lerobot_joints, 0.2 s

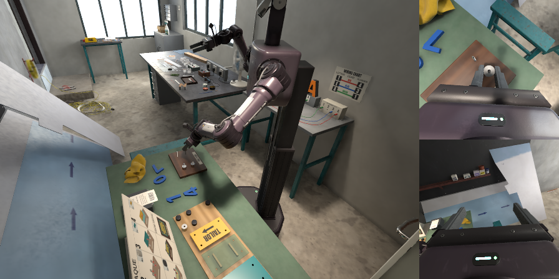R joints -12 59 61 144 -73 -9 -73, 451 -313 588, 93 23 -29, 23 -97 -2, 110. L joints 47 34 -93 94 -17 -44 -94, 486 23 77, 52 -25 -82, -43 -90 0, 24. Torso joints 888. Base. Camera 334 1091 878, 0 -82 -57, -100 -2 2
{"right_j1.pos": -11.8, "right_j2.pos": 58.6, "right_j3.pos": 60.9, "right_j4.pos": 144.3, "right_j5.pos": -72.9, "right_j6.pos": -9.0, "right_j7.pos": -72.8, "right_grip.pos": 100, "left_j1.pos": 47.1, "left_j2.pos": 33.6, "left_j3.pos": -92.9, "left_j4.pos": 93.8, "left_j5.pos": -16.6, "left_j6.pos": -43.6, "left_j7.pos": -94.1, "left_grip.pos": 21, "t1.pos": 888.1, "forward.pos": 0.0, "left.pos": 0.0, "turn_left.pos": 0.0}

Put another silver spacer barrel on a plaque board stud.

{"right_j1.pos": -11.8, "right_j2.pos": 58.6, "right_j3.pos": 60.9, "right_j4.pos": 144.3, "right_j5.pos": -72.9, "right_j6.pos": -9.0, "right_j7.pos": -72.8, "right_grip.pos": 100, "left_j1.pos": 47.0, "left_j2.pos": 33.4, "left_j3.pos": -93.3, "left_j4.pos": 93.3, "left_j5.pos": -16.0, "left_j6.pos": -43.3, "left_j7.pos": -94.4, "left_grip.pos": 12, "t1.pos": 888.1, "forward.pos": 0.0, "left.pos": -0.1, "turn_left.pos": 0.0}
